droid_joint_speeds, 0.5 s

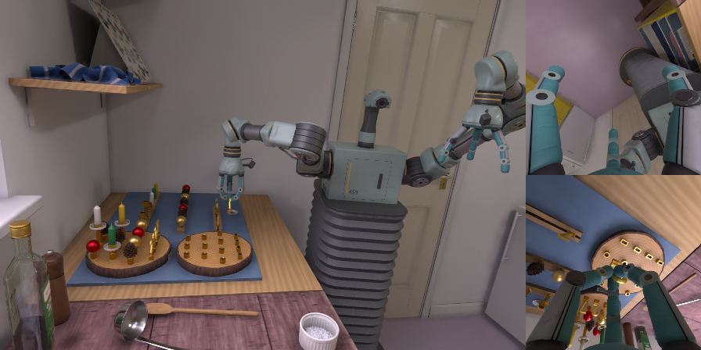R joints 112 6 78 124 35 106 4, 228 -507 181, 6 1 -100, 98 18 6, 2, tips 0 -9 146, 8 4 146, -8 4 146. L joints 142 29 -103 82 -100 139 -88, 421 166 418, 0 0 -100, 0 -100 0, 142, tips 0 82 147, 71 -41 147, -71 -41 147. Torso joints 344. Base. Camera 1285 -411 568, -96 1 -27, -1 100 8

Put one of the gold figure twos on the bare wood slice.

[-0.19, -0.37, 0.11, -0.23, 0.11, 0.29, 0.45, 0.91, 0.000, 0.000, 0.000, 0.000, 0.000, 0.000, 0.000, 0.000, 0.000, 0.01, 0.00, 0.00, 0.00, 0.00, 0.00, -0.01, 0.00, 0.000, 0.000, 0.000, 0.000, 0.000, 0.000, 0.000, 0.000, 0.000, -0.002, 0.000, 0.000, 0.000]
